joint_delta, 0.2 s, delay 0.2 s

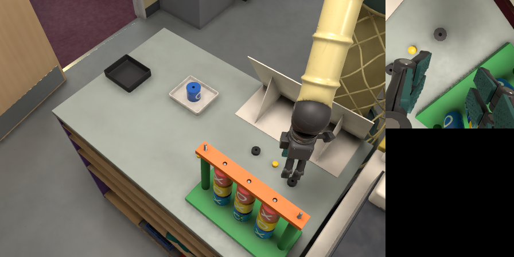R joints 118 -8 7 79 -4 -39 -98, 862 -72 177, 0 1 -100, 93 36 0, 58. Torso joints 818. Camera 1402 -37 1045, -48 -32 -82, -52 85 -3

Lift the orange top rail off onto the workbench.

R519507467405541384610500
